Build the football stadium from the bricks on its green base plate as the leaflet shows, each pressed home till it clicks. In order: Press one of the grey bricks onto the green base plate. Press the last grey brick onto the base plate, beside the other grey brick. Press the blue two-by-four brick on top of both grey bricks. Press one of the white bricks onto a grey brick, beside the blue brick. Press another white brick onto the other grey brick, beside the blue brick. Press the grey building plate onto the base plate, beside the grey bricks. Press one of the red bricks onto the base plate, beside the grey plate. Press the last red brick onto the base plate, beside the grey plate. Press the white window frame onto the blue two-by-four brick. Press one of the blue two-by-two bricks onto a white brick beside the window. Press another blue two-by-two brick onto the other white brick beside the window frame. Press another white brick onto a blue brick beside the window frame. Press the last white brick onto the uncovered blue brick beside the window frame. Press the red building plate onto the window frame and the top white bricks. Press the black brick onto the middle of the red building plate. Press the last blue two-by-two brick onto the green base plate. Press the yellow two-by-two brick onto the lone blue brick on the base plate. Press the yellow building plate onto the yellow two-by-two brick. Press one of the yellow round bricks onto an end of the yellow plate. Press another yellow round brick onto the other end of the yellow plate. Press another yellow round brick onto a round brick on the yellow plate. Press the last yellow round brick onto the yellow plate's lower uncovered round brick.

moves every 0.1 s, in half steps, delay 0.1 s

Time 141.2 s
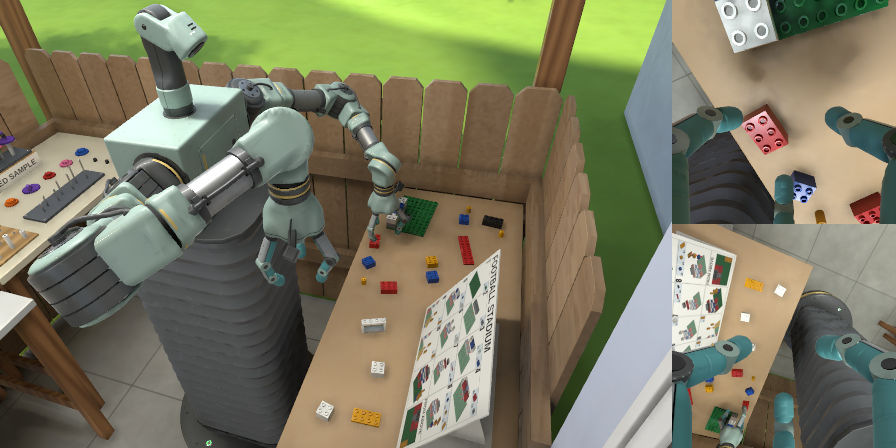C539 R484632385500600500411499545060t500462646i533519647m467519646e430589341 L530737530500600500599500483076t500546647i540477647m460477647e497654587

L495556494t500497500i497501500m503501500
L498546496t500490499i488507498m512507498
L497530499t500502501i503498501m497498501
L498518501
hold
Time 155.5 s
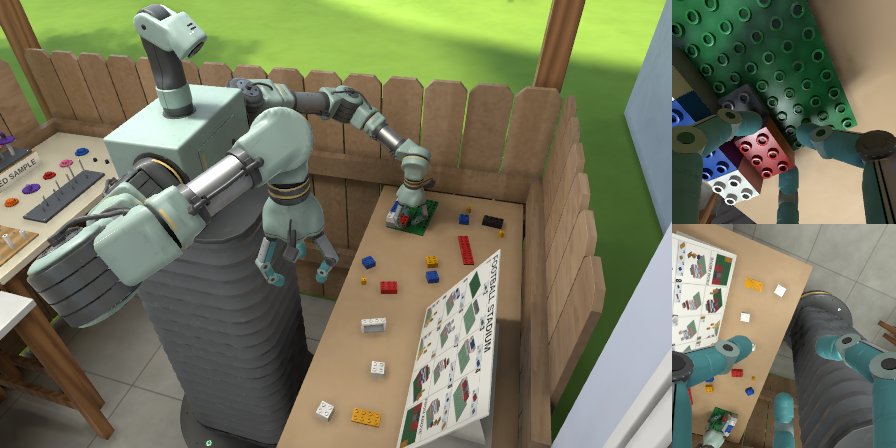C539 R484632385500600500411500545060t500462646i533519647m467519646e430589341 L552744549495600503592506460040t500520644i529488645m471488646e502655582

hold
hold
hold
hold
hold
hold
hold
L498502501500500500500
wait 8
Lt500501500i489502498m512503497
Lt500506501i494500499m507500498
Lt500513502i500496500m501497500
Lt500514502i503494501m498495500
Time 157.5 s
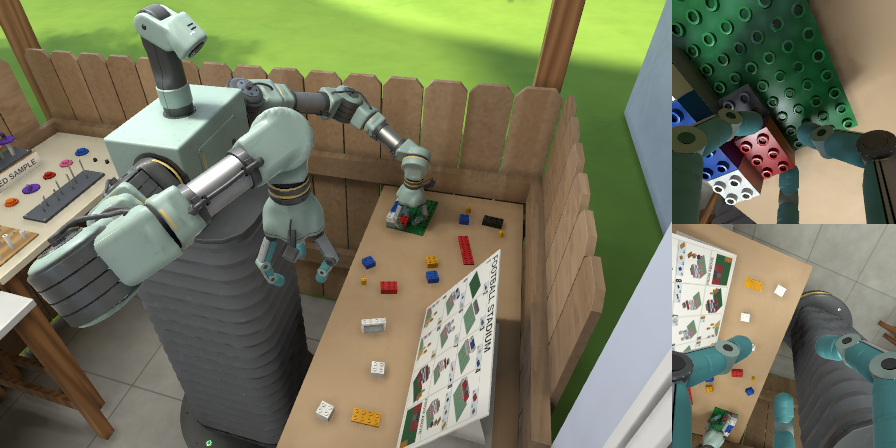C539 R484632385500600500411500545060t500462646i533519647m467519646e430589341 L552744549495600503592506460041t500522644i529488646m470488646e502655582

L497502499i503494501m498494500
Lt500505501i502494501m499494500
Li502494501
Li502494501m500499500
hold
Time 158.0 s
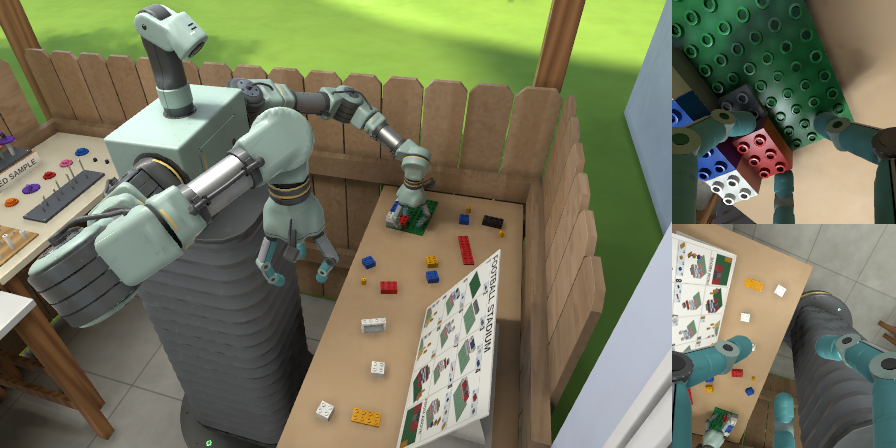C539 R484632385500600500411499545060t500462646i533519647m467519646e430589341 L552744549495600503592506460057t500536647i531483646m468481646e502655582

hold
Li500499501
hold
L498498501i500500501
L498494501497500499500
L498486501
L498478501i500501500
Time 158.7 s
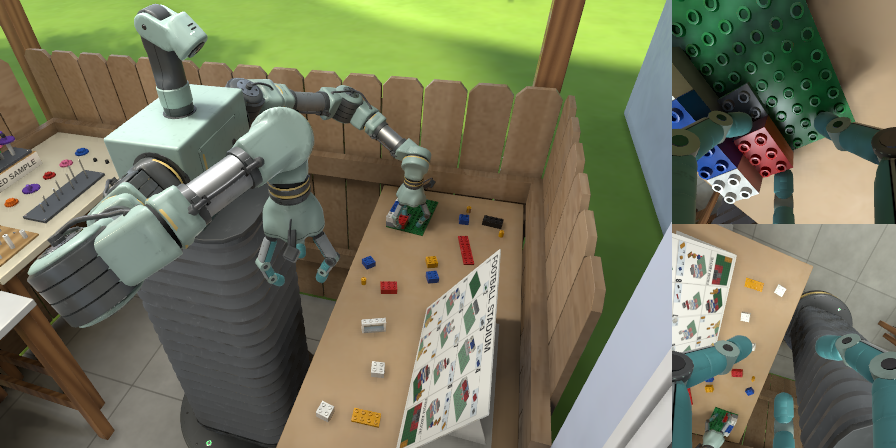C539 R484632385500600500411499545060t500462646i533519647m467519646e430589341 L552744549494600503592506460058t500537647i532480647m468481646e502655582

L498476501498500496500i500501499
L498482501496500491500
L498490501494500487500i500501499
hold
hold
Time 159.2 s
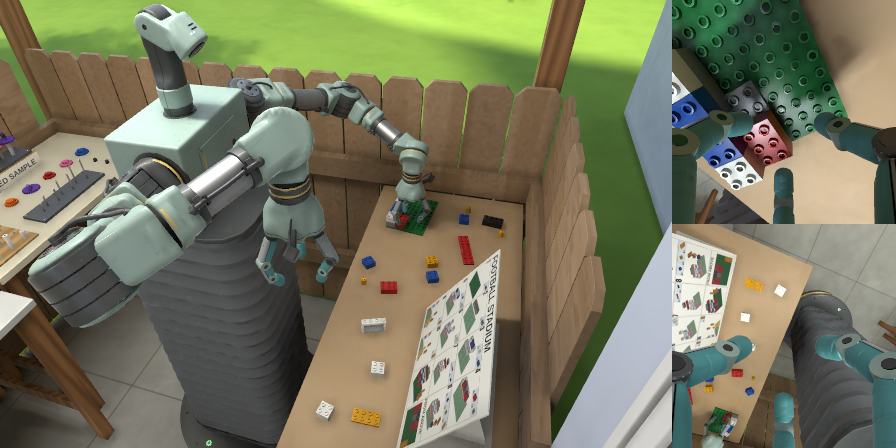C539 R484632385500600500411499545060t500462646i533519647m467519646e430589341 L552740549499600500592501460058t500537647i532481646m468481646e500652586

L497500499
hold
hold
Lt500495500i496502500m504502500
L497500499501500502500
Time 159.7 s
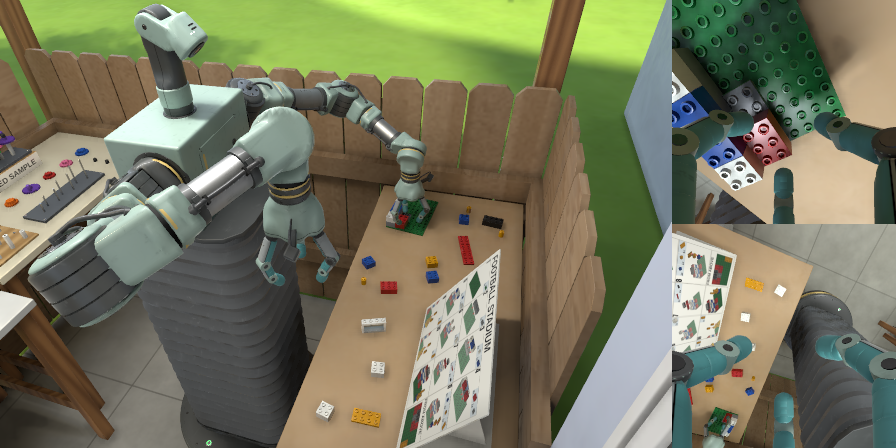C539 R484632385500600500411499545060t500462646i533519647m467519646e430589341 L552740549500600499592499460058t500537647i532482646m468481646e499652587

Lt500495500m504502500
Lt500495500i496502500m504502500
L498500501t500495500i496502500m503503500
Lt500495500m503503500
Lt500495500i496502500m503502500
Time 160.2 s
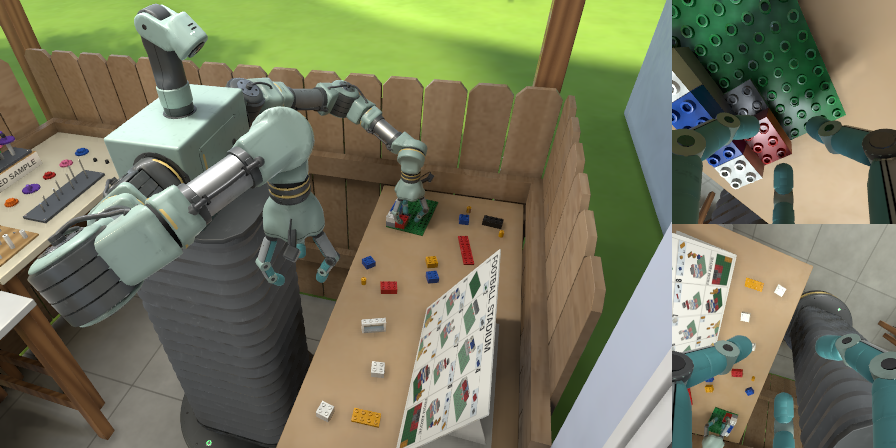C539 R484632385500600500411500545060t500462646i533519647m467519646e430589341 L552740549500600500592500460044t500528647i526485646m473484646e499652586

Lt500495500i496502500m504502500
Lt500495500m504502500
Lt500495500i496502500m504502500
Lt500495500i497502500m504502500
Lt500495500i497502500m504502500
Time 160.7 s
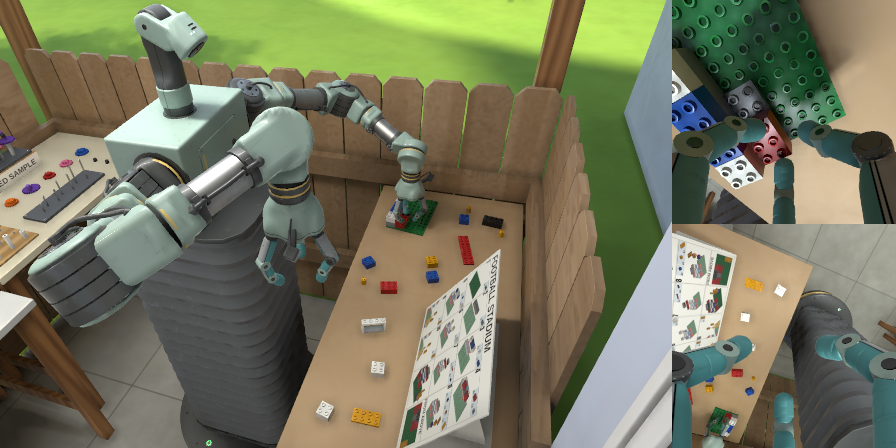C539 R484632385500600500411500545060t500462646i533519647m467519646e430589341 L552739549500600500592500460031t500521647i521487646m478488646e499652586

Lt500495500i496502500m504502500
Lt500495500i496502500m504502500
L495500503t500495500i496502500m504502500
L490500507499500498500t500495500i496502500m504502500
L486500509i496502500m504502500
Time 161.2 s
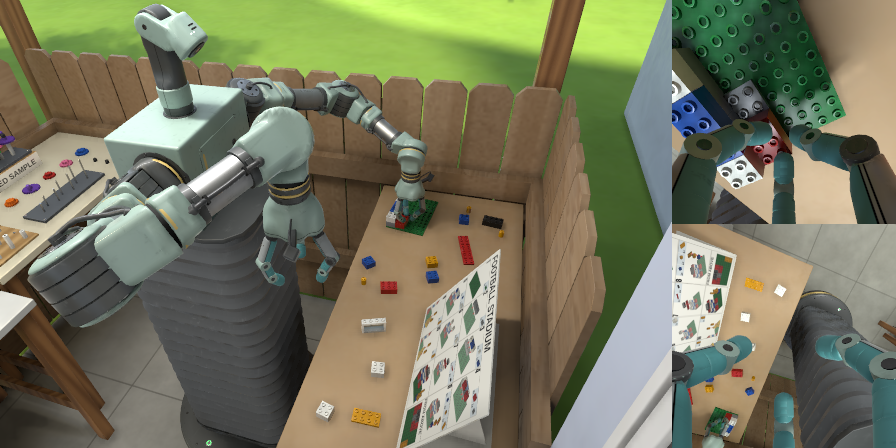C539 R484632385500600500411499545060t500462646i533519647m467519646e430589341 L552739549500600500592500460018t500513647i516490646m484490646e499652586

L485500510i496503500m504502500
L486498509500500500500i496503500m504503500
L487498511i496503500m504503500
Lt500499500i499501500m501501500
Lt500494497i494503496m506503496
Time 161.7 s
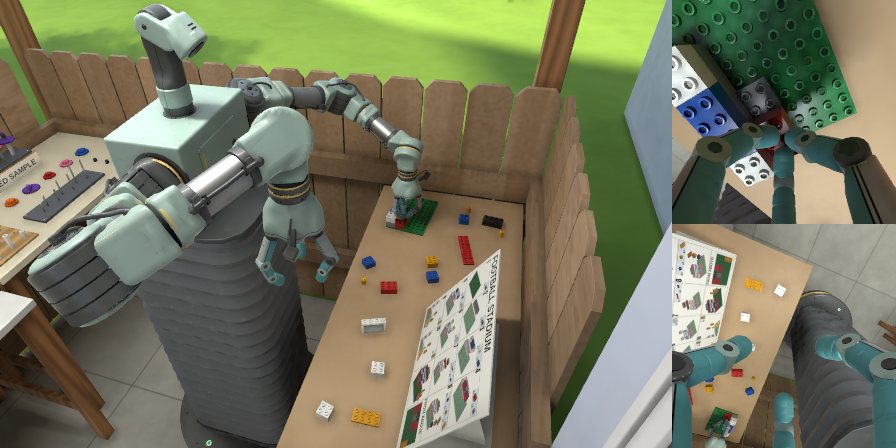C539 R484632385500600500411500545060t500462646i533519647m467519646e430589341 L549739551500600499592500460007t500510647i511494647m489494647e497651589

Lt500500499i498501500m502501500
Lt500497498i495503498m505503498
Lt500498499
L498502501t500493497i492505495m508505495
L496510502t500498500i499501499m502501499
L496518502t500502501i501499501m499499501
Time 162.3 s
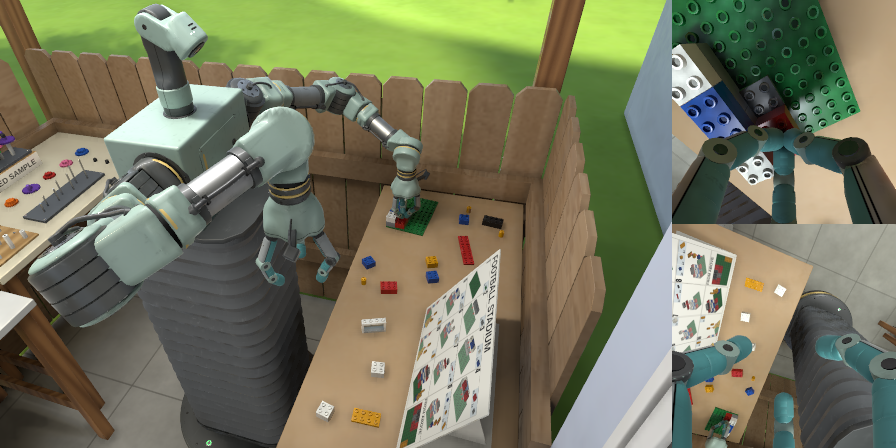C539 R484632385500600500411499545060t500462646i533519647m467519646e430589341 L549739552500600499592500460000t500507645i507496645m493496645e497651589

L496526502
L496526502
L494530501503500501500m498499502
L496530502i501499501
L497532504i501499501
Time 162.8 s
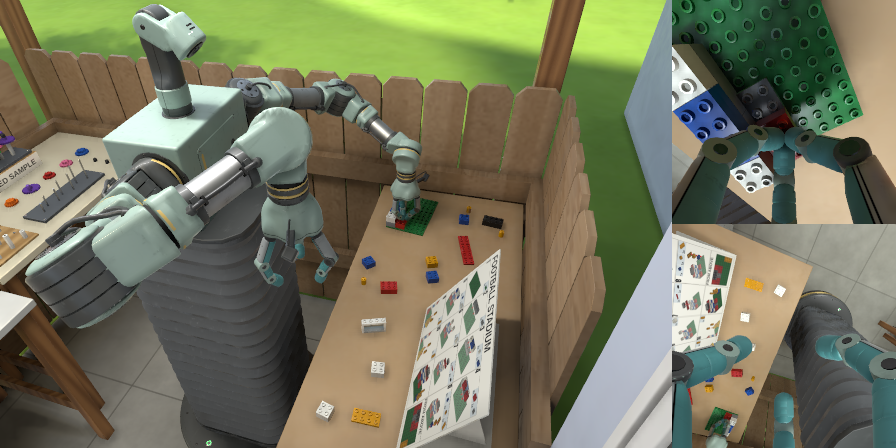C539 R483632384500600500411500545060t500462646i533519647m467519646e431589341 L549741552501600499592499460000t500509646i507496645m494497644e497652589

L498534505t500496498i496502498m501501500
L496536506t500493497i492504496m505503498
L496538506t500490495i488506493m509506495
Lt500488494i485509490m512508493
Lt500488493i484510488m513509492
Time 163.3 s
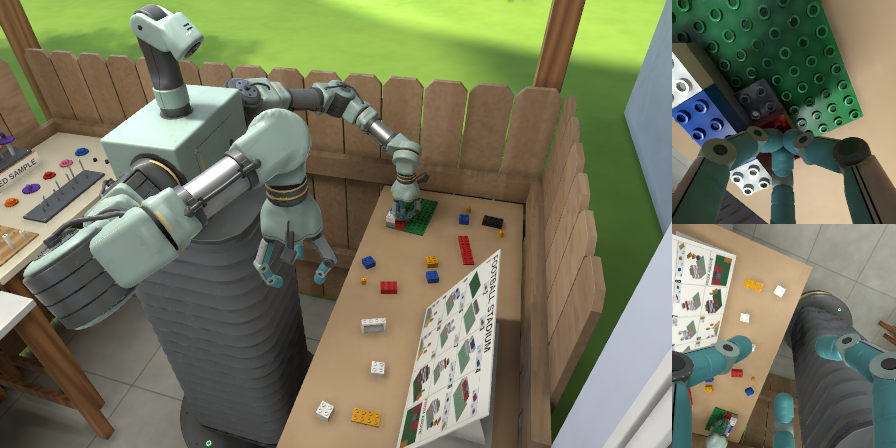C539 R483632384500600501411500545060t500462646i533519647m467519646e431589341 L549742551501600500592499461000t500507645i506495645m495496642e497653588

Lt500487493i483511488m514510492
Li482512487m515510491
Lt500486492i481513486m516511490
L502504504500500500500i481513485
L498498505502502504500
L496492506
L494492505502502504500i482512486
Lt500487492i483510488m515509490
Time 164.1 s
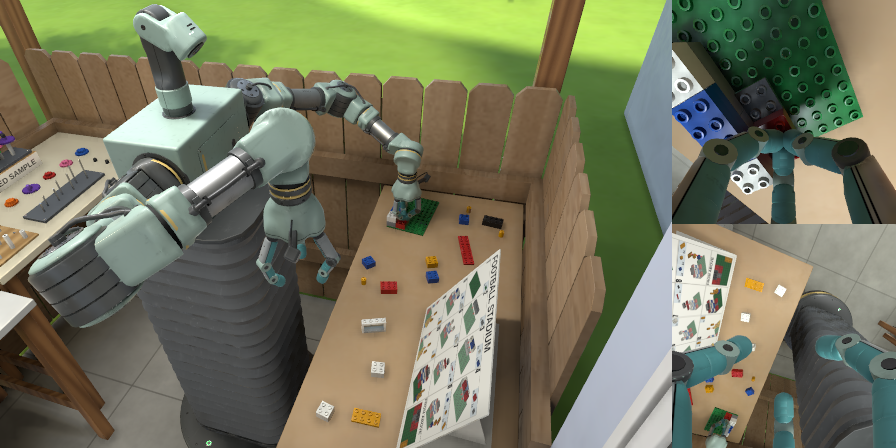C539 R484632385499600500411499545060t500462646i533519647m467519646e431589341 L550742552500600500592500460000t500507645i506496644m495497643e497653588

Lt500492496i489506494m508505496
Lt500493497i491505495m506504497
L497500499t500492496i489506494m508505496
Lt500502501i502499501m497498503
hold
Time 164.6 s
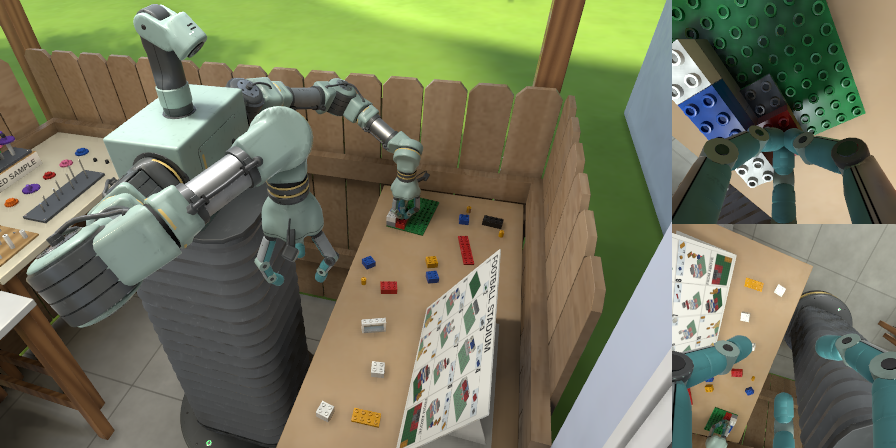C539 R483632385500600500411500545060t500462646i533519647m467519646e430589341 L549740552499600501592501460000t500507646i507497645m495497644e497652589

Li501499501
hold
hold
L498496496
L499490494499500498500
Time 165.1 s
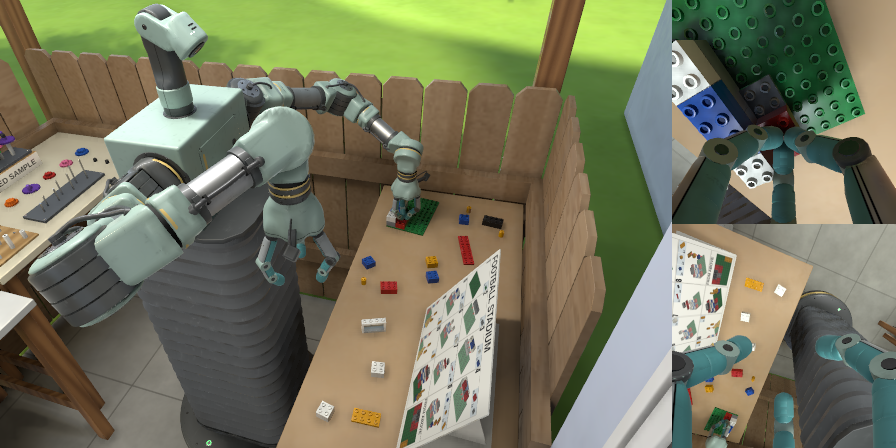C539 R484632385500600500411499545060t500462646i533519647m467519646e430589341 L549740552499600500592501460003t500509647i508495647m492495647e497652589

L501488493
hold
L499498498499500498500
hold
hold
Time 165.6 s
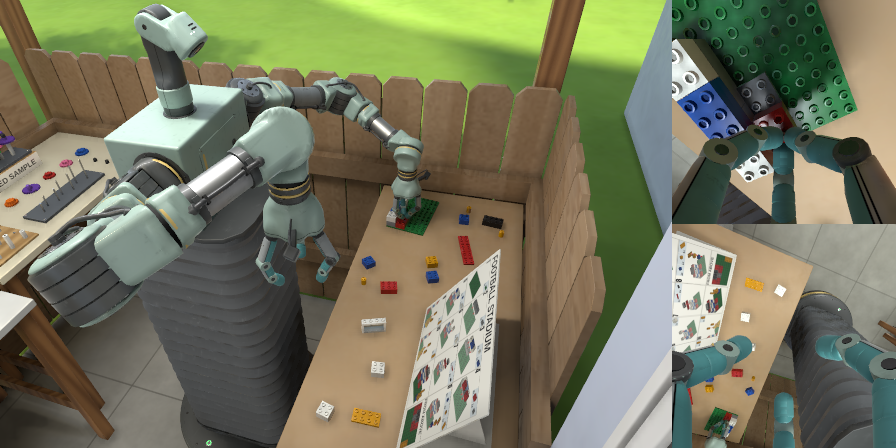C539 R484632385500600500411499545060t500462646i533519647m467519646e430589341 L549739551500600500592500460003t500509647i508495647m492495647e497651589

L494502496
L491502491
L489504490
L489504490
hold
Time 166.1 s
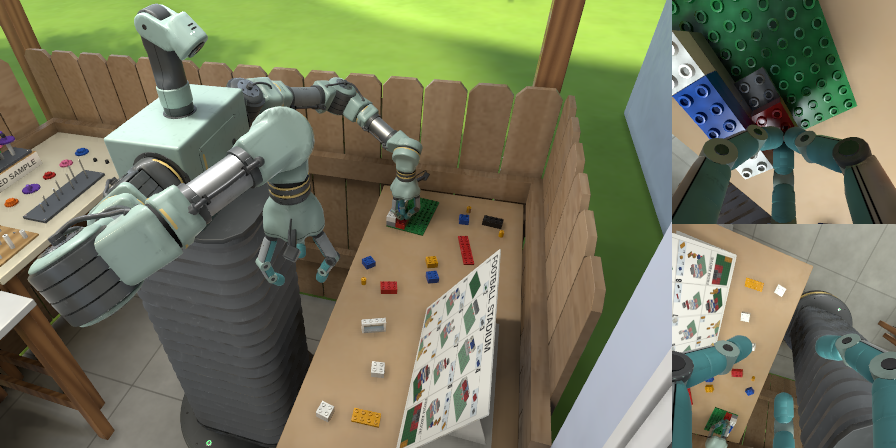C539 R484632385500600500411499545060t500462646i533519647m467519646e430589341 L548739550500600500592500460003t500509647i508495647m492495647e497651589

hold
hold
L497502499
L497508499
L496516497501498502500
L497524499
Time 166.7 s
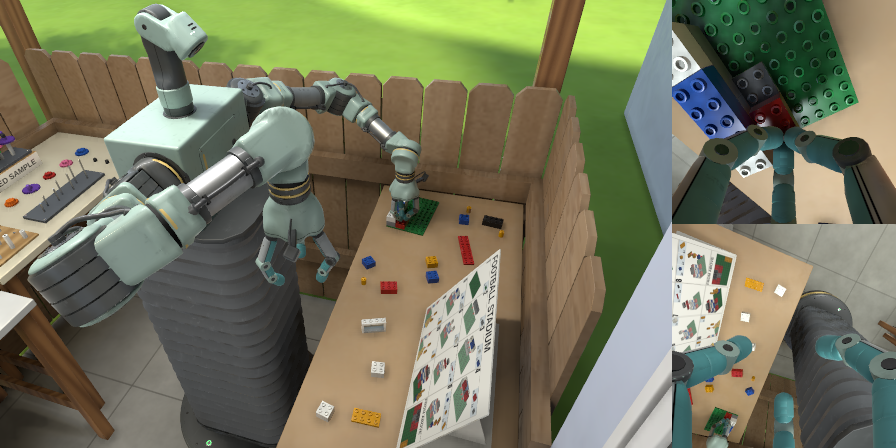C539 R484632385500600500411500545060t500462646i533519647m467519646e430589341 L548740549500600500592500460003t500509647i508495647m492495647e497652589

L497526499
L498528501
L499532503m497500502
L500534504i501499500
L500536504m495501503
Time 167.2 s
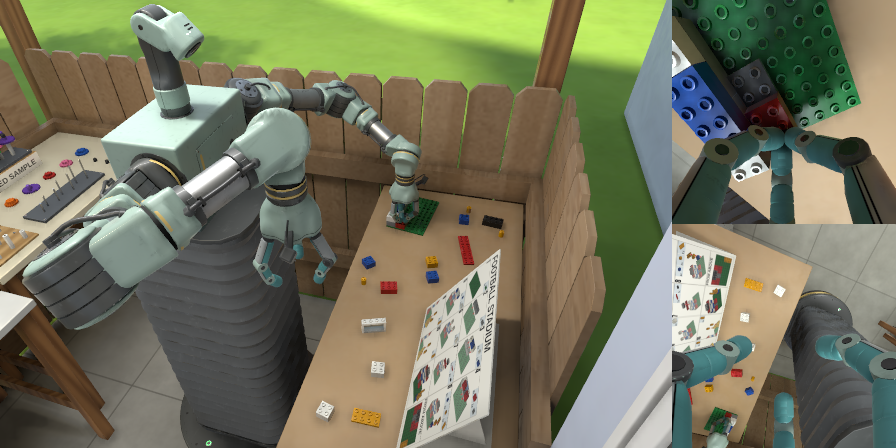C539 R483632384500600501411500545060t500462646i533519647m467519646e431589341 L547741549500600500592500461001t500509646i507496646m495495644e498653587

L498538505m495501504
L499540507m494501505
Li502499502m493502506
Lt500502501m492503506
Lm491503506
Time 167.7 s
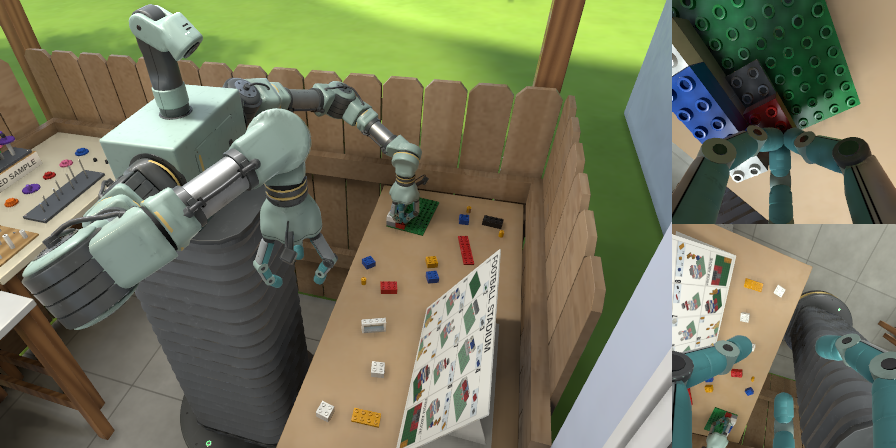C539 R483632384500600501411500545060t500462646i533519647m467519646e431589341 L548742548499600500592501461001t500508646i507495646m495493644e498654587

Lm490503506
Lt500502501m489503507
Li503498502m488504507
Lt500503502m488504508
L499542507m486504508
L499542507m485504508
L503506505500500500500i500499501m484504508
L501508506i500499500m482504508
L501508506499500498500m481504507
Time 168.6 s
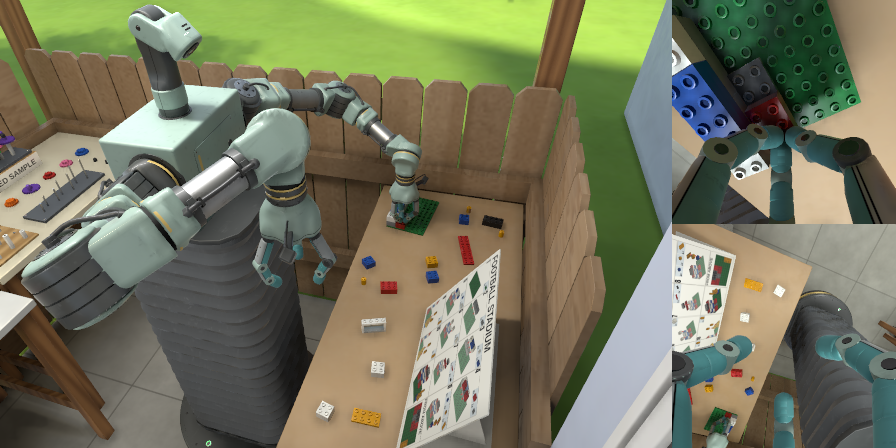C539 R483632384500600501411500545060t500462646i533519647m467519646e431589342 L547741549499600500592501461002t500511648i509496647m495496647e498653587

L496494502t500499499
L494474501
L495472498t500498499
L496478500m502498498
Lm511496496
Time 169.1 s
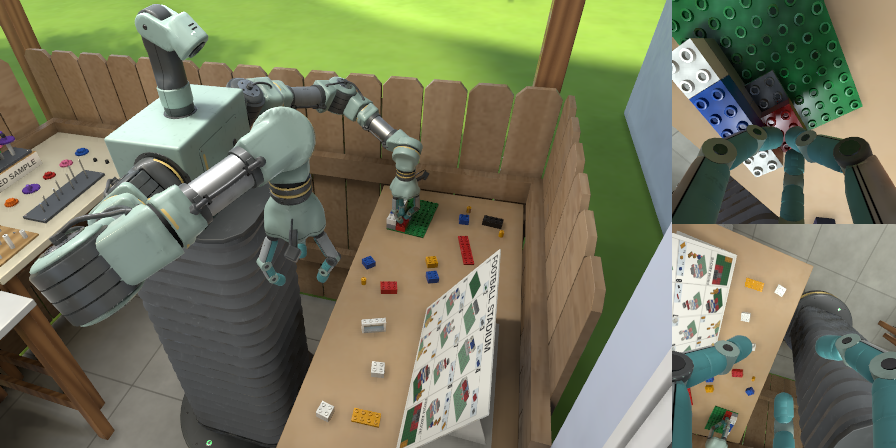C539 R484632385500600500411499545060t500462646i533519647m467519646e431589341 L548737549499600500592500461011t500510647i508495646m479499652e497651589

Lm512496495
hold
L498500501t500504500i503498500m500498498
L498486501t500512500i510494500m491494499
L497470499t500520500i517490500m483490500
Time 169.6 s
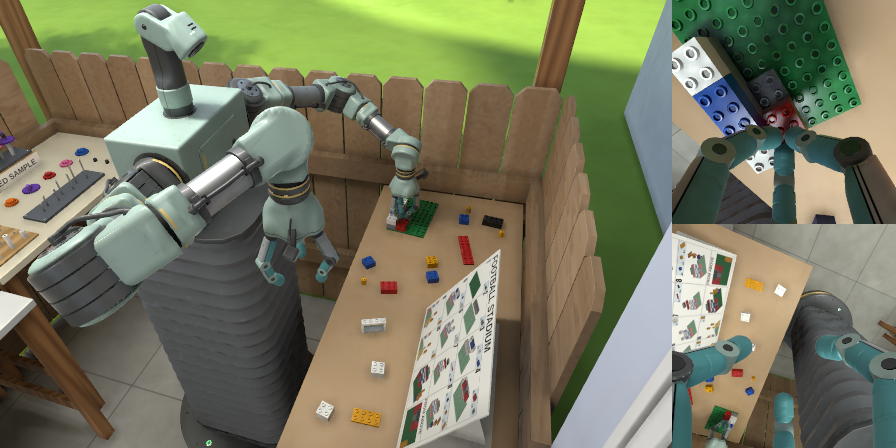C539 R484632385500600500411500545060t500462646i533519647m467519646e430589341 L547736549500600500592500461007t500511647i510494646m490495647e497650590

L497460493t500525500i522487500m478487500
L494460483500502500500t500526500i524486500m477486500
L488470457500512500500
L481482433500524500500
L478496413500536500500m496498500
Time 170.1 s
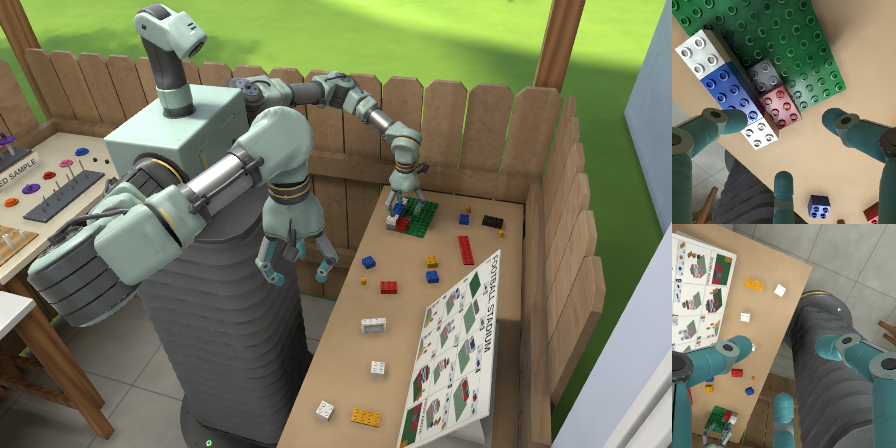C539 R484632385500600500411500545060t500462646i533519647m467519646e430589341 L546729545500600500591500458072t500545647i538478646m463478647e497647591

L476504409500542500500
L476510407500544500500
L476512409500546500500
L476512409500546500500
L476514409500546500500
